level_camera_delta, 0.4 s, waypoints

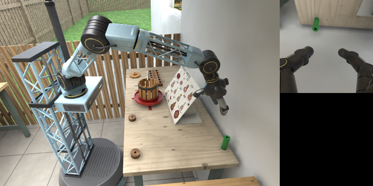R 373 548 686, 38 92 8, -10 -5 99, 58, tips 0 -42 176, 30 125 157, 0 39 178, -30 125 157. Base. Camera 829, -3 54 84, 100 6 0

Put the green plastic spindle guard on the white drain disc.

R533637454502485488499t500501500i500501500m500500500r500500500 B500500500
